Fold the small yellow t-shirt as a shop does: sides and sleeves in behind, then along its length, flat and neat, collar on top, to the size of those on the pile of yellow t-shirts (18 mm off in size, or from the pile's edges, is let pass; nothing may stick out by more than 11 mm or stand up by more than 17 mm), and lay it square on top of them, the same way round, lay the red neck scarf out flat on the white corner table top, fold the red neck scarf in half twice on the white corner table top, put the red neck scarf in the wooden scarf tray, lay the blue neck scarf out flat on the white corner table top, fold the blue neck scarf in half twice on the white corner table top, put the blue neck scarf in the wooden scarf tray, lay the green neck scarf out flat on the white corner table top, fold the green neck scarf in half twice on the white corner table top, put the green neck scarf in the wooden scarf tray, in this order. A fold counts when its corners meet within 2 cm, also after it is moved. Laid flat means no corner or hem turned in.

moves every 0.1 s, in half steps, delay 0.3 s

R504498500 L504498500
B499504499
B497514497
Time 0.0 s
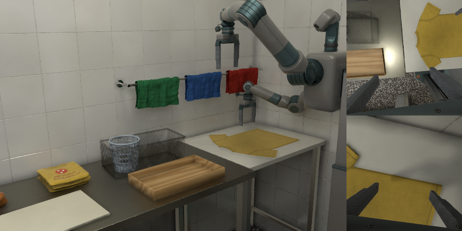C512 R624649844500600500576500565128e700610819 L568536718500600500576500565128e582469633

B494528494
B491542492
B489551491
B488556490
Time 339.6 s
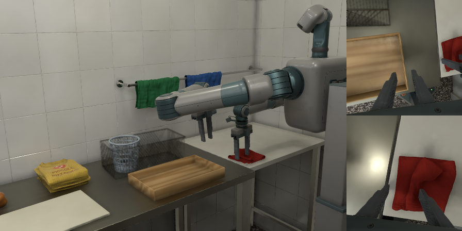C512 R590659708505600504576494564075e660582746 L538623676512599509579485559037e493560594

R506496501497500506497
R510492505491500513493
R515488509486500519500e564498525
R519486510482500524495
R521488512480500528500
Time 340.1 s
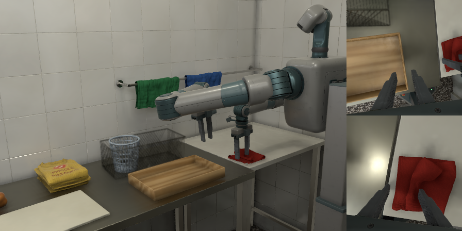C512 R590659708503600503576496565067e661582747 L538623676512599509579485559037e493560594

R521488512478500530495
R519490512477500532500
R517492511475500534496
R517494511473500536500
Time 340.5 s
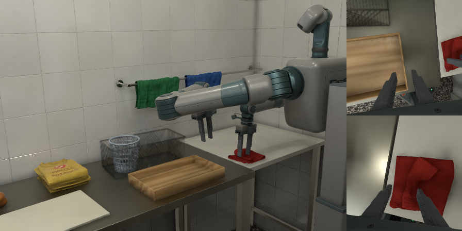C512 R592658710490599493576512564057e673582751 L538623676512599509579485559037e493560594

R517496511473500536496
R517498509473500536500
R515500509475500534497
R511502507477500532500
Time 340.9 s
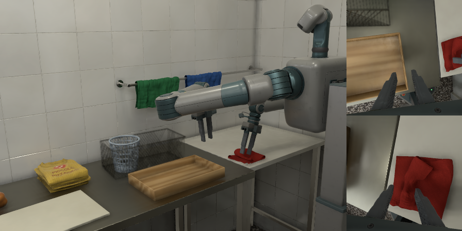C512 R595657712472594479571535561049e692585753 L538623676512599509579485559037e493560594

R508502505478500530500
R506504503482500526500
R506504503486500521500
R504502502491500515500
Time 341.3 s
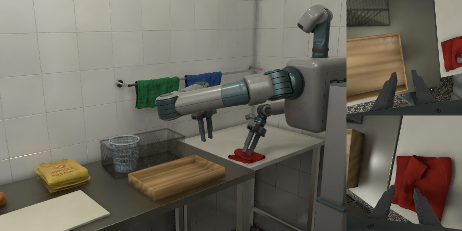C512 R597657713456583467563555555047e708589751 L538623676512599509579485559037e493560594

hold
hold
hold
hold
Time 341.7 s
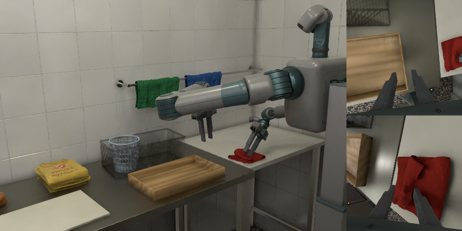C512 R597657714447575461556566550047e717592748 L538623676512599508579486559037e493560594

R512496505
R525494510
R533494511e526484504
R537494505
R536496493
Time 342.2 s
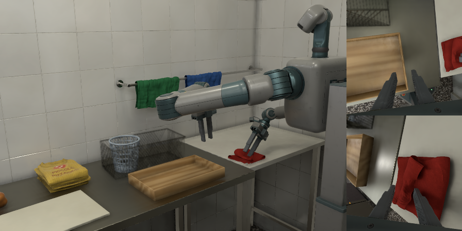C512 R598658714446574460555567550047e718592747 L538623676512599508579486559037e493560594

R535500481
R532504475
R526504472
R512502475
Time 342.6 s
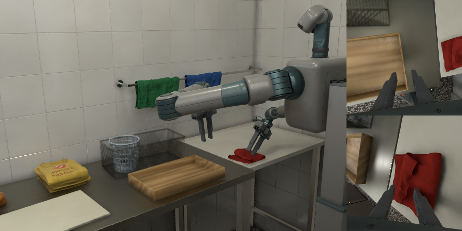C512 R602657716446574460555567550047e723590748 L538623676512599508579486559037e493560594

R496500476
R476500472
R463498469
R457498467502500498500
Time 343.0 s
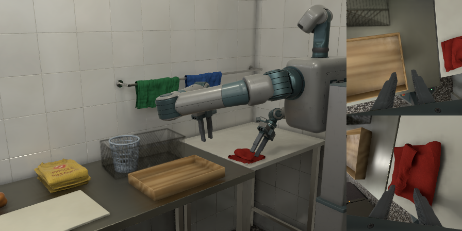C512 R607658712446574460555567550047e726590747 L538623676512599509579486559037e493560594

R457496469504500496503
R458492473507502491500
R460490477509502487500
R462488481511500485500
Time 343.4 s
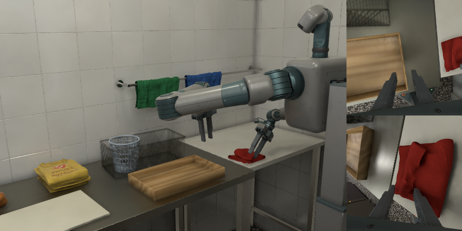C512 R602658707446574460555567550047e721593746 L538623676512599508579486559037e493560594

R467490485511500485500
R469494487511500485500
R473496490513500485500
R475498492513500485500
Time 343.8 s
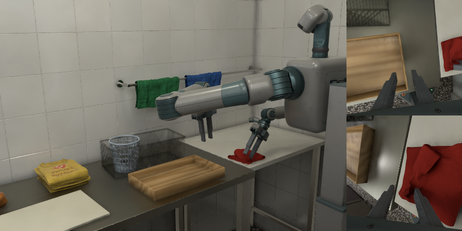C512 R595657703451579464560561552050e711594748 L538623676512599508579486559037e493560594

R477498492513500485500e430486506
R479498492511500485500e432484506
R481500490511500485500
R483500487511500487500
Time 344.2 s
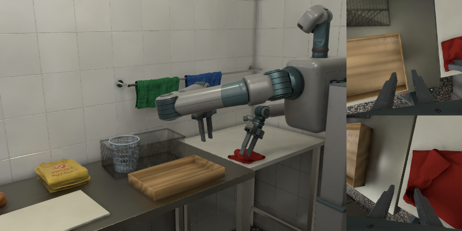C512 R591656702457584468564553556050e699594749 L538623676512599508579486559037e493560594

R483500487511500487500
R485500489511500487500
R485502487509500487500
R487504487509500487500
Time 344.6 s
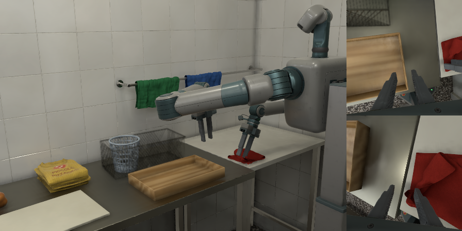C512 R586656700465590474568543559050e689592749 L538623676512599508579486559037e493560594

R487504487509500489500
R489504489509500489500
R491504489507500489500
R495502492
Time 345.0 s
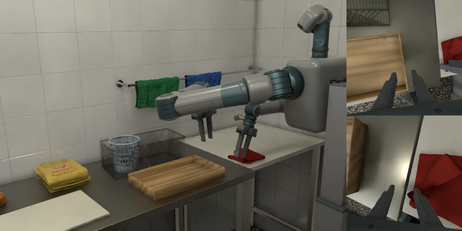C512 R584657699471593479571536561050e680591748 L538623676512599509579486559037e493560594

R498500494
hold
hold
hold
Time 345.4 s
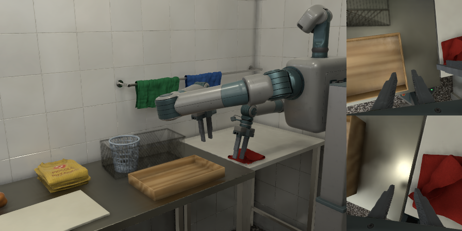C512 R581658697477596483573528562050e672590747 L538623676512599509579486559037e493560594

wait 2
R502486500
R500474500
R500460502
R500454504
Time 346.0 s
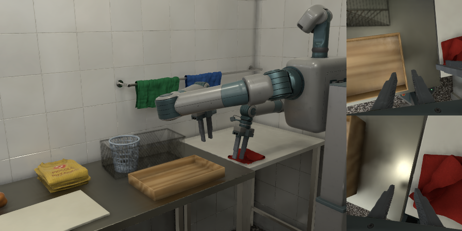C512 R581658697478596483573528562050e672590747 L538623676512599509579485559037e493560594

R499454508500500502500
R501458514498500504500
R508464523497500506500
R517466537493500509500
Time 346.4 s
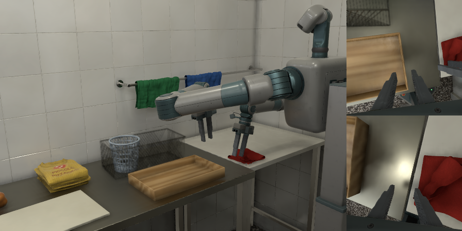C512 R581654697478596483573528562050e671588748 L538623676512599509579485559037e493560594

R528470552493500511500
R537472563491500513500e582480525
R542476573491500513500
R545480577491500513500
